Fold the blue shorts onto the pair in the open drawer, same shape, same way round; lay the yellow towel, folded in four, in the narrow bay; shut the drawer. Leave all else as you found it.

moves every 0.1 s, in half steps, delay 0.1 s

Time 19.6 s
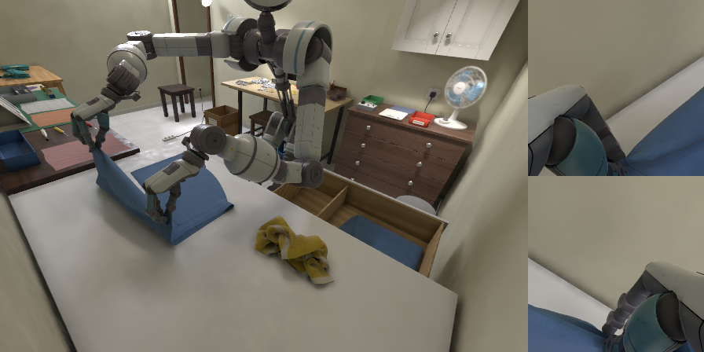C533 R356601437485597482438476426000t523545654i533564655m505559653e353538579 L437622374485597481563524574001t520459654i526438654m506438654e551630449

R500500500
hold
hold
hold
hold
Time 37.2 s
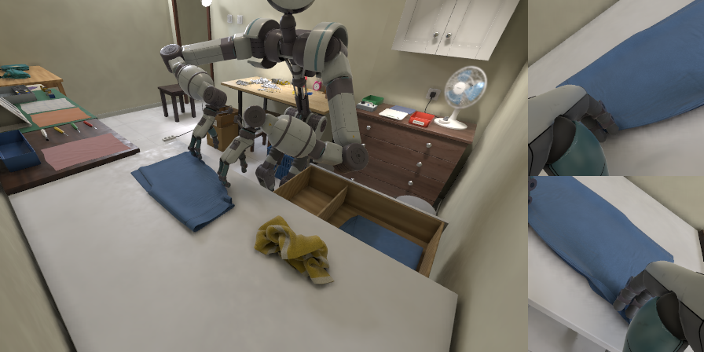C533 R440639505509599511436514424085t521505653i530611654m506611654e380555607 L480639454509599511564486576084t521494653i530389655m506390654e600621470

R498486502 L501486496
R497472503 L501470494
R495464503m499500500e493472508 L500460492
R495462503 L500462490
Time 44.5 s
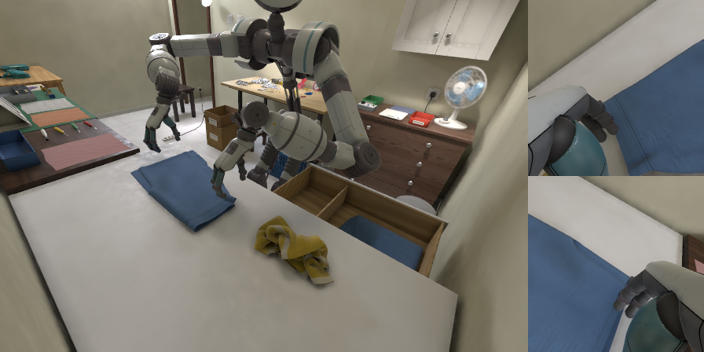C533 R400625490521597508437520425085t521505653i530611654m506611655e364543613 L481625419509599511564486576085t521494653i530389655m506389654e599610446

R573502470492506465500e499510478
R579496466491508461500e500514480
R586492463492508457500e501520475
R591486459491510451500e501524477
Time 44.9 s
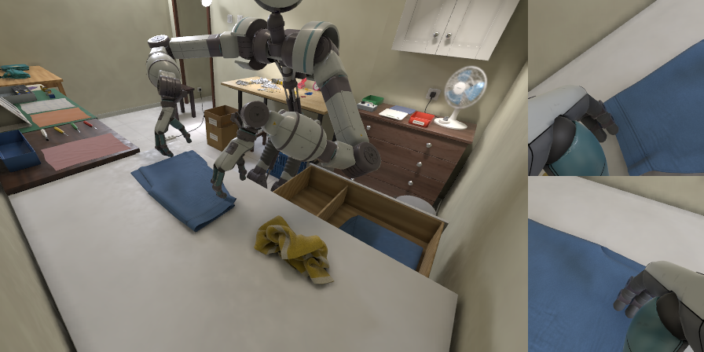C533 R416625484544590502441531426085t521505653i530611654m506611655e364545609 L481625419509599511564486576085t521494653i530389655m506389654e599610446

R595478457492512446500e501526477
R596468454494516444500e502528473
R596460450495518440500e504532471
R593450447494520436500e506534470
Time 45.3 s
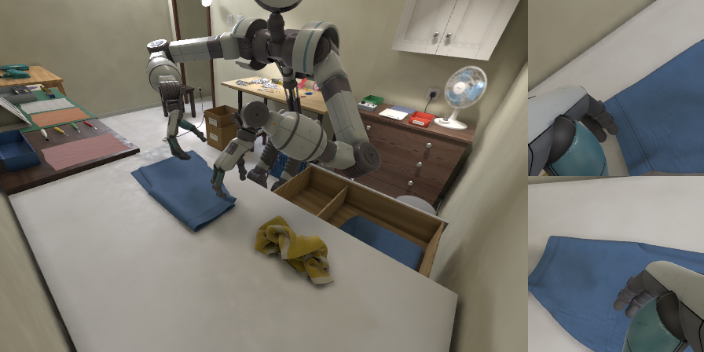C533 R437619475573568493449548428085t521505653i530611654m506611655e364550603 L481625419509599511564486576085t521494653i530389655m506389654e599610446

R586442442495524431500e508538470
R576434438499526429500e509540467
R565428434502528426500e511544467
R552424431504532423500e513546466
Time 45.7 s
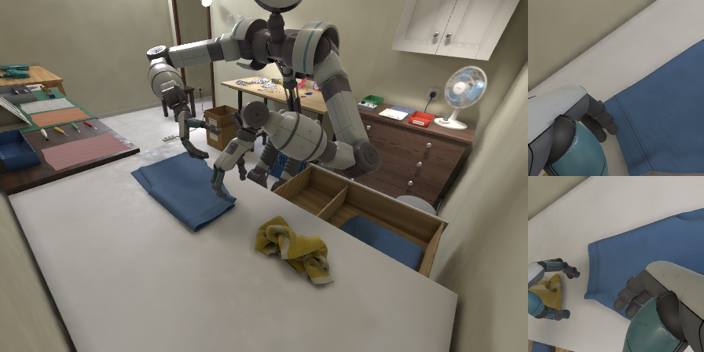C533 R456606462594527479466567434085t521505653i530611654m506611655e366558595 L481625419509599511564486576085t521494653i530389655m506389654e599610446

R535424429507536419500e515548468
R519428426511538418500e517552467
R501434422513538417500e521554467
R485448421516540415500e523556466
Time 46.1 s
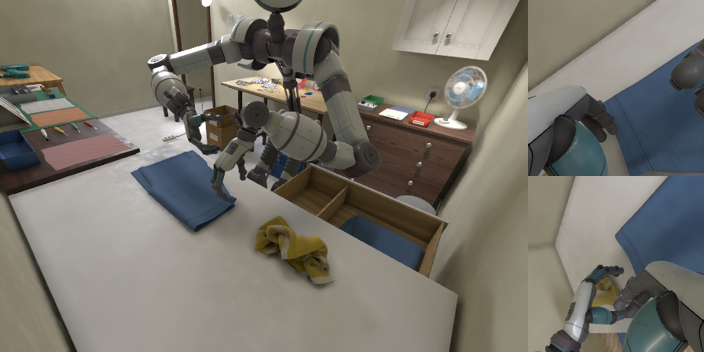C533 R464588447587476457494581442085t521505653i530611654m506611655e369567588 L481625419509599510564486576085t521494653i530389655m506389654e599610446

R466462421520542414500
R455482426524544413500
R444500430526546412500e530558469
R439526436530546413500e534560470
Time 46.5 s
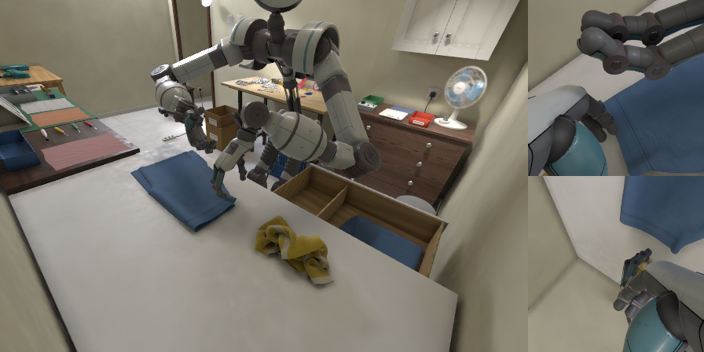C533 R456578429545442432529582450085t521505653i530611654m506611655e374578581 L481625419509599511564486576085t521494653i530389655m506389654e599610446

R438552444534546415500e537560471
R441574454539546416500e539558473
R448598468543546417500e541560474
R461614482544546419500
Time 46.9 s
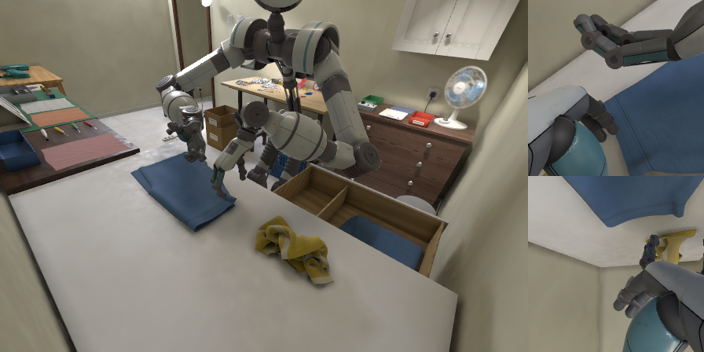C533 R441587417485452414560565453085t521505653i530611654m506611655e381590575 L481625419509599511564486576085t521494653i530389655m506389654e599610446

R477626497546544422500
R486626509547542426500e542550478
R490612519548540432500e537542484
R487590525546538439500e530530485
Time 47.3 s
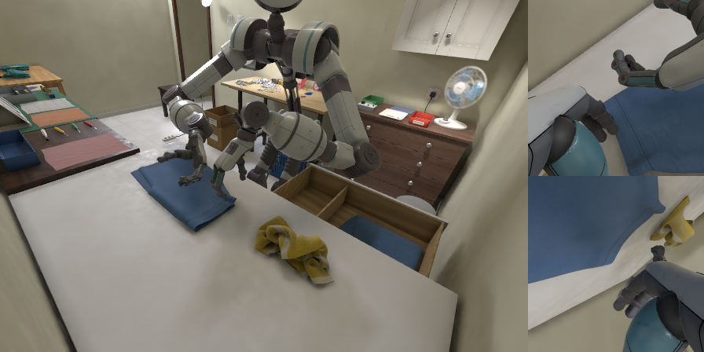C533 R432613415444500417575541449085t521505653i530611654m506611655e389602571 L481625419509599511564486576085t521494653i530389655m506389654e599610446

R479554525539534446500e515512486
R471528525536530451500e504502489
R469508525533526456500e498496490
R473496526530522459500e496492491
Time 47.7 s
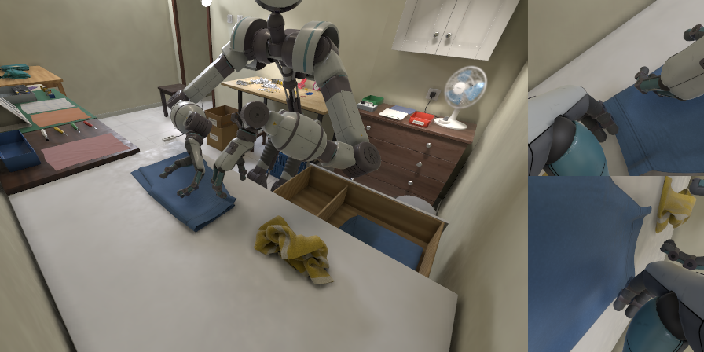C533 R428629421436547439576526440085t521505653i530611654m506611655e393606569 L481625419509599511564486576085t521494653i530389655m506389654e599610446

R480488529528520459500e494490493
R486484532528516461500e494490493
R493478532527514463500e496490493
R499474533525510466500e496492493
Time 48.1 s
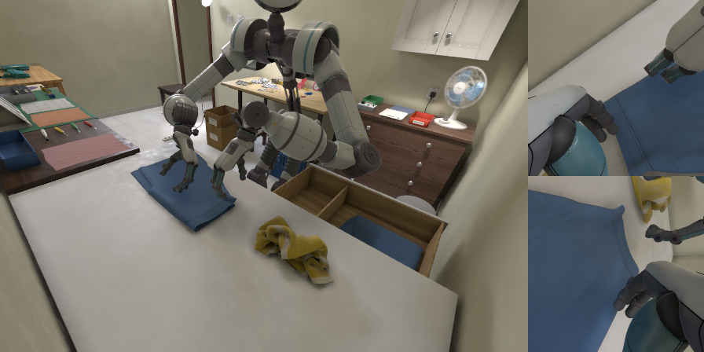C533 R424629429447575460573517434085t521505653i530611654m506611655e392604568 L481625419509599511564486576085t521494653i530389655m506389654e599610446

R503470532524508468500e496492493
R507470533522506469500e494492493
R509466531520504471500e494492493
R507466531521502473500e497494495
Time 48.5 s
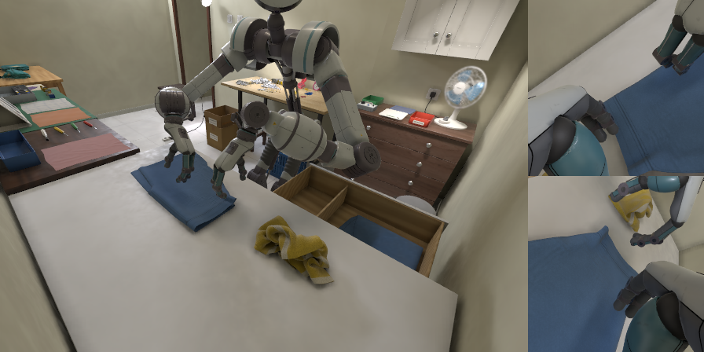C533 R426624436465591477573511432085t521505653i530611654m506611655e392603567 L481625419509599511564486576085t521494653i530389655m506389654e599610446

R506464529517502476500e499494494
R508464529516500478500e497494497
R508468527514498481500
R508468525512498481500
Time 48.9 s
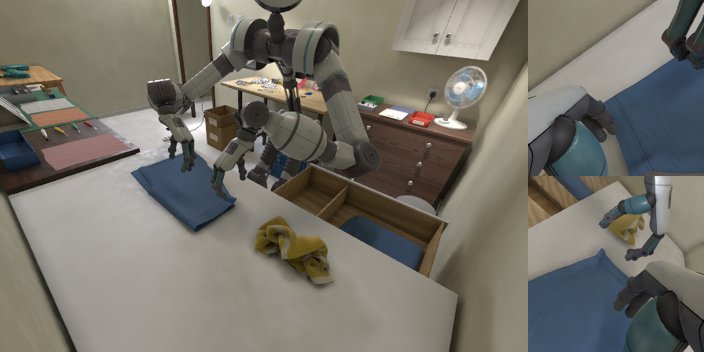C533 R429617444482598489574506433085t521505653i530611654m506611655e391602566 L481625419509599511564486576085t521494653i530389655m506389654e599610446

R505470521511498483500
R504474520509498486500
R503476516508498490500e501500494
R505482513507498492500
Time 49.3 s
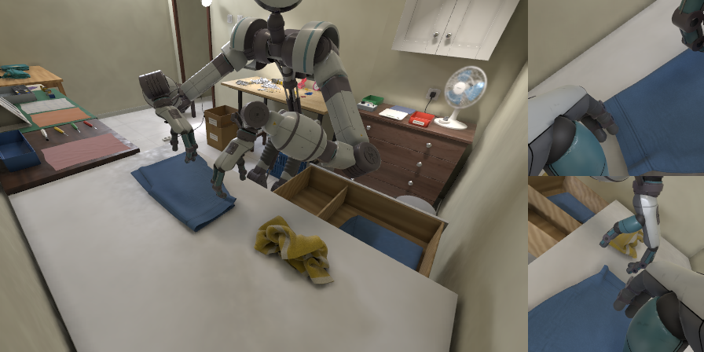C533 R431611449495600496576501435085t521505653i530611654m506611655e390600566 L481625419509599511564486576085t521494653i530389655m506389654e599610446

R504486509505498493500
R502490508
R499496504503500497500
hold
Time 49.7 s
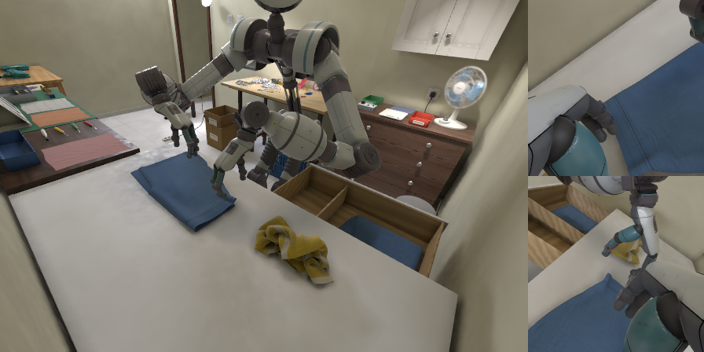C533 R432608451499600499577500436085t521505653i530611654m506611655e390601565 L481625419509599511564486576085t521494653i530389655m506389654e599610446

hold
R507504494t500501500i500498500m500499500 L494498489498512502500t500499500i500501500m500501500
R514506489t500504500i500495500m500496500 L487496478499526504500t500495500i500505500m500505500
R517506486t500508500i500492500m500492500 L485494470499532504500t500492500i500508500m500508500
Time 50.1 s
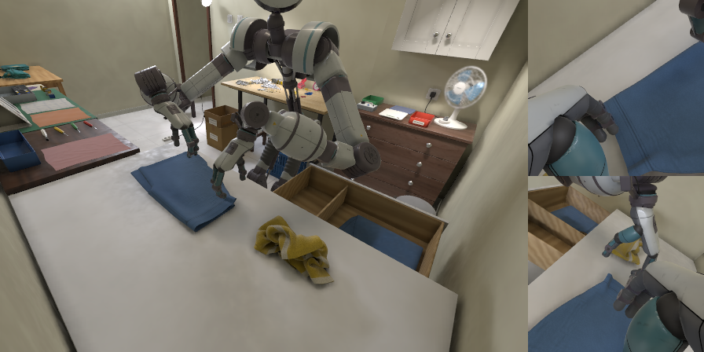C533 R432608451500600500577500436085t521505653i530610654m506611655e390600565 L481625418509599510566487574084t521494653i530389655m506390654e599610445

R517506486t500510500i500490500m500490500 L485496470499532504500t500489500i500510500m500510500
R518506488t500511500i500489500m500489500 L484496473499532504500t500489500i500511500m500511500
R518506488t500510500i500489500m500489500 L482494473499532504500t500490500i500511500m500511500
R518506488t500509500i500495500m500494500 L484494473499532504500t500492500i500505500m500505500
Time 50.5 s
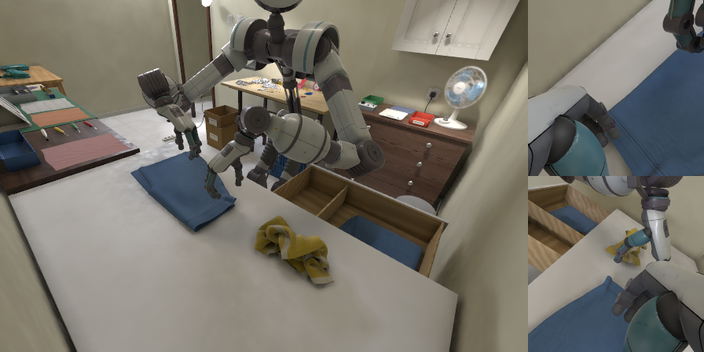C533 R436609449500600501577500436063t521515653i530599655m506600655e392601562 L477624413508599507582489557062t521483653i530401655m506401654e600606442

R518508488t500502500i500496500m500495500 L484496473499532506500t500498500i500505500m500504500
R518508488t500502500m500497500 L486496472497532507500t500498500
R518508488t500500499i500499500m500499500 L486496472499530504500i500502500m500501500
R518506488t500507499i500496499m500497499 L484496473499530504500t501492499i500505499m500503500
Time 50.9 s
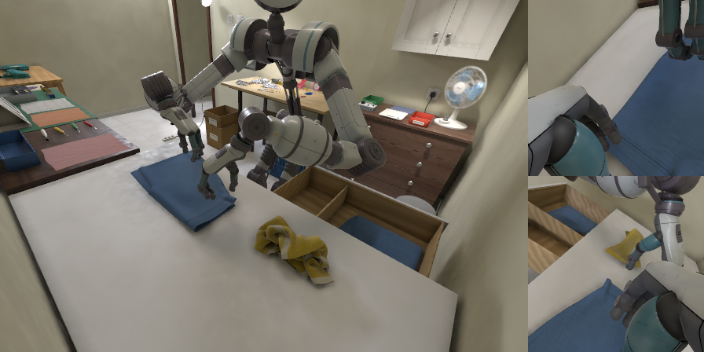C533 R439611446500600500576500436049t521522653i530592655m506592655e394602559 L474623407506600504593493536048t521477653i530409655m506408654e599603439

R515506486t500502500i500499500m500499500 L482496473499532504500t500498500i500501500m500501500
R515506486t500503500i500498500m500498499 L484496475499532504500i500499500
R518506488t500499501i500501501m500501500 L486494472499532506500
R518506488 L486496472499532504500
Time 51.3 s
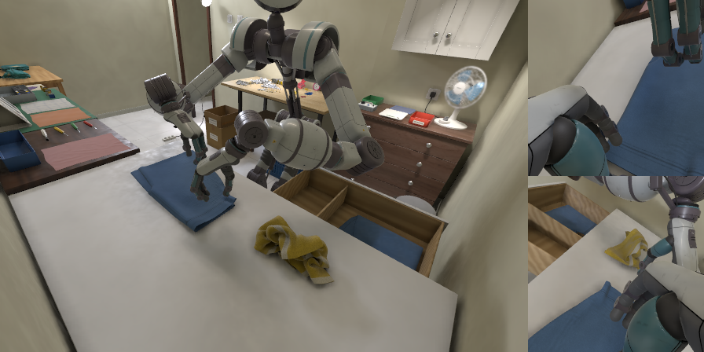C533 R443612443500600500577500436044t521526653i530590654m506590654e396603556 L470622401504600502599495514043t522473653i530411654m506410654e595601436

R518508488t500499500i500501500m500501500 L486496472499530504500t500501500
R516508488 L484496475499530504500
R519508485 L482498475499532504500
R532514470 L482504482498530502500
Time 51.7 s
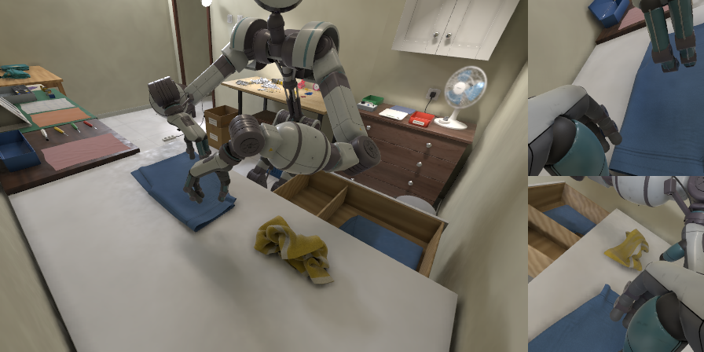C533 R446614441500600501576500436045t521525653i530590655m506591654e397604554 L467621395501600501600499491045t521475653i530409654m506409654e590599433

R548522457 L483514487498528500500
R556526449 L483520489500528500500
R556526449 L483520489500530500500
R554526447498500500500 L482518492500530500500
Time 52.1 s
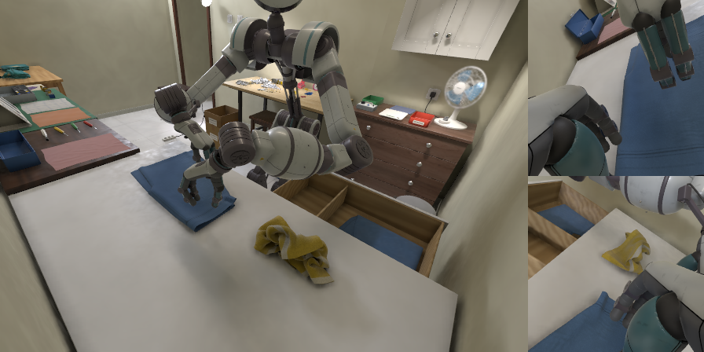C533 R455618433500600501577500436045t521525653i530590655m506591654e403605546 L463623392500600500595500470045t521475653i530409654m506409654e582598431

R554526449 L480520494500528500500
R554526449 L482518492500528500500
R556526449 L482520492500528498500
R556526449 L481518490500528498500
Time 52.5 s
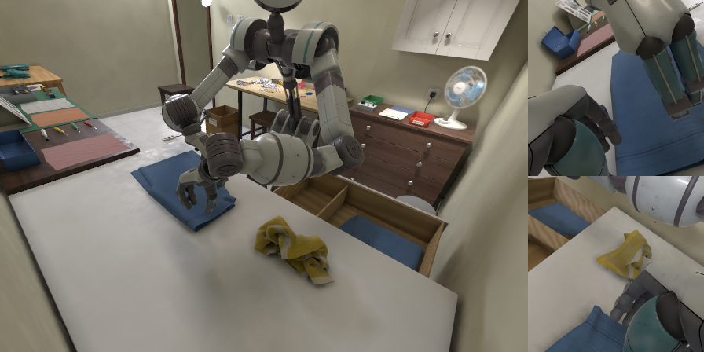C533 R466623422500600501577500436045t521525653i530590655m506591654e411606536 L459627391499600500587501450045t521475653i530409654m506409654e573597429

R551524452 L482516492500526500500
R532516470 L491510496500516500500
R512504489
hold
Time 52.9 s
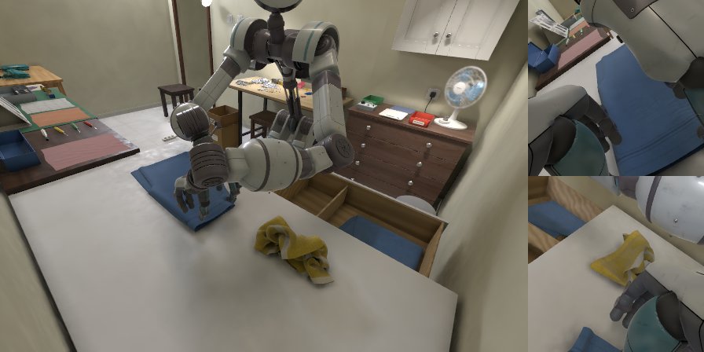C533 R476628412500600501577500436045t521525653i530591655m506591654e420606528 L456631389500600501577501436045t521475653i530409654m506409654e565596428

hold
L500500500500500500500
hold
R502508498 L500508498
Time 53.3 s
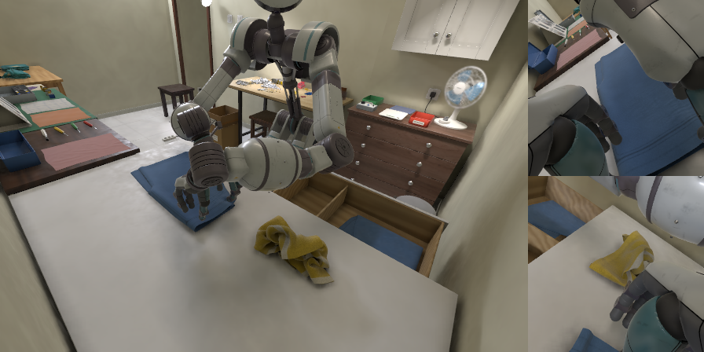C533 R476628412500600500577500436045t521525653i530591655m506591654e419606528 L456630389500600500577500436045t521475653i530409654m506409654e565596428

R503520497 L504518499
R503532495 L506526501
R505534493 L508528500
R505534495 L508528498
